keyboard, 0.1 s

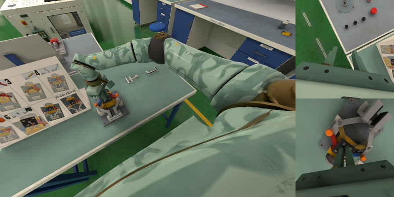R -235 449 311, 1 100 0, -11 0 -99, 8. L -622 297 -197, -45 89 6, 11 -1 99, 44. Base. Camera 527, 0 83 55, 100 0 0

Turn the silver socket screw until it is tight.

R> z10
